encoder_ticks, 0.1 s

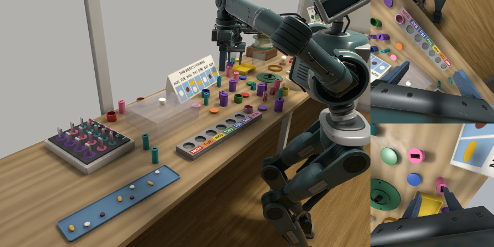R joints 89 86 -90 91 -95 89 -85, 393 -549 94, -1 -9 -100, 100 0 -1, 54. L joints 132 35 -106 93 -56 97 -124, 432 156 326, 0 0 -100, 0 100 0, 110. Torso joints 317. Base. Camera 391 1237 685, 14 -86 -50, -99 -17 0
3056,3021,1020,3078,965,3063,1081,54,3545,2446,844,3109,1409,3157,634,110,317,0,0,2048

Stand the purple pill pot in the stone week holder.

3045,3001,1031,2957,944,3041,918,54,3545,2446,843,3108,1409,3158,634,110,317,0,0,2048
